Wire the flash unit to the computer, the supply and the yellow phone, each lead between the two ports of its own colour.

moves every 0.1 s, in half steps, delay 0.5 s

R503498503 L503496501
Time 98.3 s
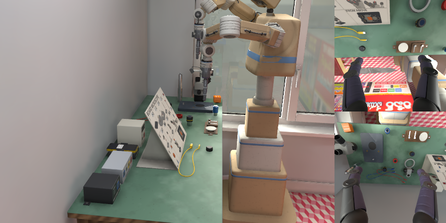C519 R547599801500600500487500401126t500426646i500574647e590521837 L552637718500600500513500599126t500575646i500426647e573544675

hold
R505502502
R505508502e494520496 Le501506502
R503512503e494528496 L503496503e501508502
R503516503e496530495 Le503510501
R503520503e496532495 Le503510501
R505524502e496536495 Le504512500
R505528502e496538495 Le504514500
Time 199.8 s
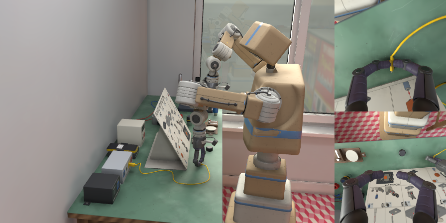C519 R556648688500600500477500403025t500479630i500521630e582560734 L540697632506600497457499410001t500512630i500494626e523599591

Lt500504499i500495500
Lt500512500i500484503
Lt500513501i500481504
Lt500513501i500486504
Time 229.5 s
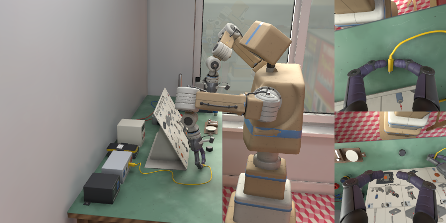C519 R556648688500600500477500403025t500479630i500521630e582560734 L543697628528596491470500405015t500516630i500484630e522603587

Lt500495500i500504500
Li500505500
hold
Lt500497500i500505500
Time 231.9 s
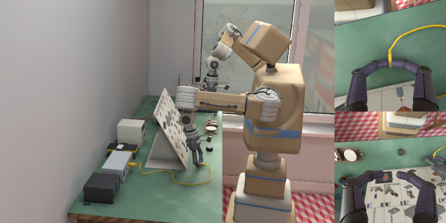C519 R555648687500600497477497403025t500479630i500521630e582560735 L541696629528596491470500405001t500510629i500492629e522603588

R456484465475498507500 L465452439517482495500e514476391
R466486471478498505500 L460456433522478495500
R475488478483498505500 L456460430526472495500t500490493i500513493
R482490484488498503500 L454462431529468496500t500491493i500512494
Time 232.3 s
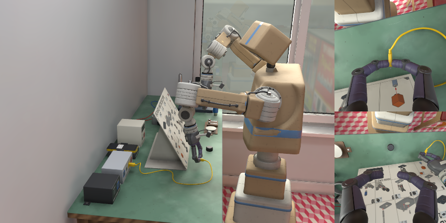C519 R547645680497598482479482404029t500477630i500523631e580564738 L539688627528596492470501405001t500510629i500492629e522598584

R489494490492500501500 L453464429531466497500
R493496494494500501500 L450464426535462500500
L451464428537460504500
L451462428538460507500
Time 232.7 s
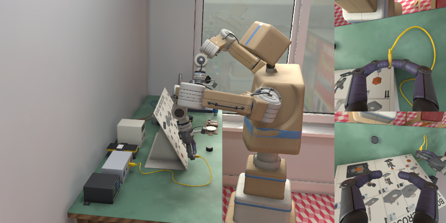C519 R538643673494594465481465408033t500475629i500524631e578569740 L532679615531595508483513402001t500510629i500492629e525593561

R503498501 L454464431535460511500
R503498501 L458468435533462510500
L466474447526470510500
L471478458522476510500
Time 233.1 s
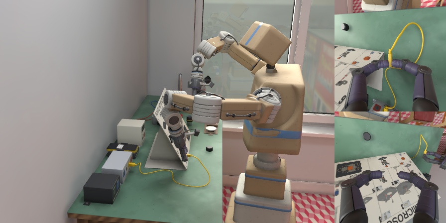C519 R534641670493591459482459411033t500475629i500524631e577571741 L522672603528590533504533406001t500510629i500492629e538596534

L481482471515482509500
L490486482509488505500
L497492493503494503500
hold
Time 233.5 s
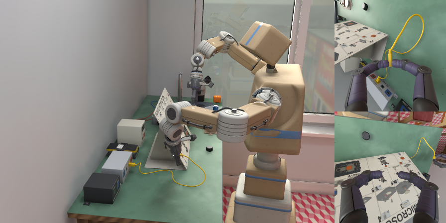C519 R534641669493591458482458411033t500475629i500524631e577571741 L510664586507576564529560426001t500510629i500492629e556603517

hold
hold
hold
hold
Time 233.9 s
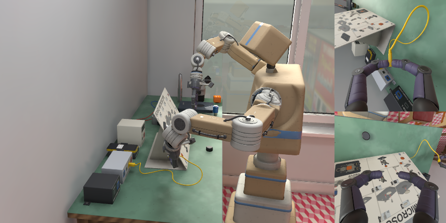C519 R534641669493591458482458411033t500475629i500524631e577571741 L505660580493568573534570438001t500510629i500492629e564607512

L504496505
hold
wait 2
L501496502
L502496504
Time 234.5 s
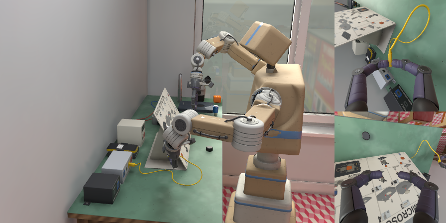C519 R534641669493591458482458411033t500475629i500524631e577571741 L505660579492568573535571438001t500510629i500492629e565607512

L501496506 B500500502
L501496508500502500500 B500501503
L500496511 B501501505
L499498512500502500500 B501501506
L498498516500504500500 B501501507
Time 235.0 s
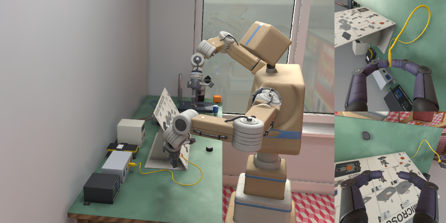C519 R534641669493591458482458411033t500475629i500524631e577571741 L505660580492568573535571438001t500510629i500492629e565607512

L499496518 B501502508
L498496521501504502500i500511495 B501502510
L494496522501504502500 B501502511
L494496527500506500500t500489492i500513494 B502502513
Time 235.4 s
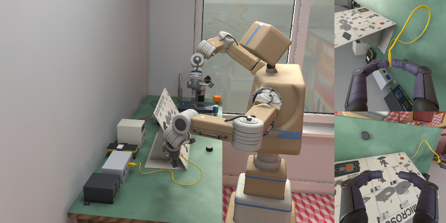C519 R534641669493591458483458411033t500475629i500524631e576571741 L505660580493568573535571438001t500510629i500492629e564607512

L495496528500506500500 B502503514
L494498531500506500500 B502503515
L494498531500506500500e472488517 B502503516
L493496534500506500500 B502503517
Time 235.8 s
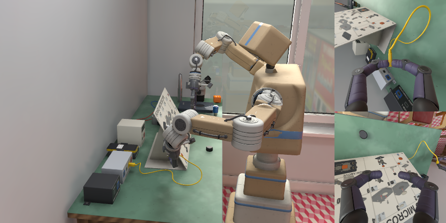C519 R532641666495591458485458411033t500475629i500524631e573571739 L505660580493568573535571438001t500510629i500492629e564606511

L492494536501506502500 B502503518
L493496538500508500500 B502503519
L492496541500508500500 B502504520
L491496543500508500500 B502504520
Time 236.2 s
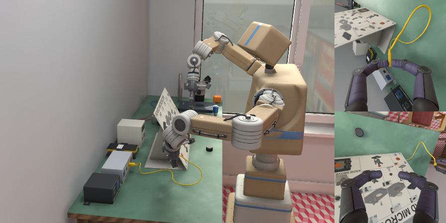C519 R530641661496591458489458410033t500475629i500524631e568571736 L504660580493567573534571438001t500510629i500491630e564605510

L491498545501508502500 B503504522
L491498545500510500500 B503504523
L490496546500510500500 B503505523
L490496546501510502500 B503505523
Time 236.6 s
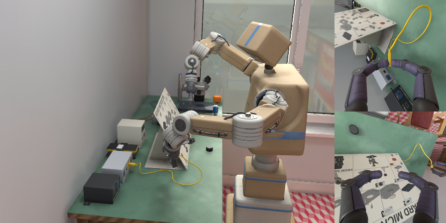C519 R529641656498591458494458410033t500475629i500524631e562571732 L505660580493567573535571438001t500510629i500491630e564603510

L491496550501510502500 B503505524
L489496549500508500500 B503504525
L488496551498508501500e460490533 B503505526
L489498551498510501500 B503505525
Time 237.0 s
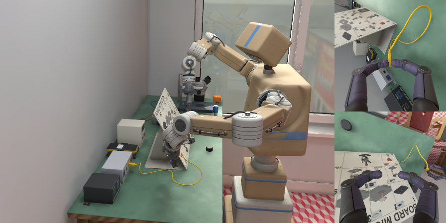C519 R526641648501591458499458409033t500475629i500524631e555571727 L505660581493567574535571438001t500510629i500491630e563602509

L489496551500510500500 B503505525
L490496552500510500500 B503505526
L488496553501510502500 B503505526
L488498553501510502500 B503504525
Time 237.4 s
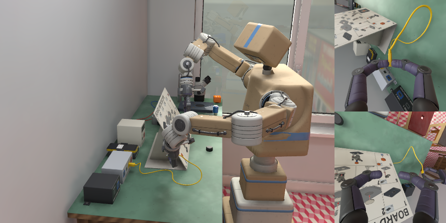C519 R525641641504591458505458409033t500475629i500524631e548571720 L504660581493567574534571438001t500510629i500491630e563601509

L489498551500510500500 B503504525
L489496551500510500500 B503505525
L489496551500510500500 B503505526
L489498551500510500500 B503505525
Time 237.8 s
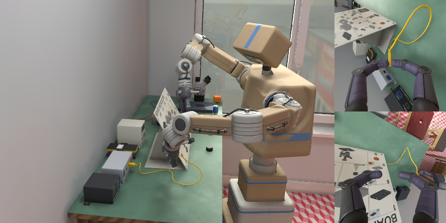C519 R523641631507591458513458410033t500475629i500524631e540571713 L504660581493568573535571438001t500510629i500491630e563600510

L489498551500510500500 B503505525
L489496551500510500500 B503505524
L490496546501508502500 B503504523
L491496545499508503500 B503504522
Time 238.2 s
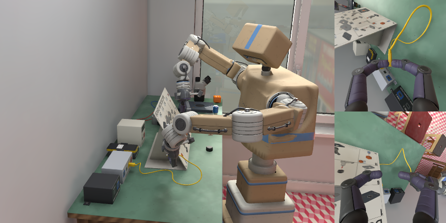C519 R523641624510591459518458411033t500475629i500524631e534571705 L504660581493568573534571438001t500510629i500491630e564600511

L491496543498508501500 B503504522
L491496543500508500500 B502504521
L492498543500508500500 B502504521
L494498540500508500500 B502504520
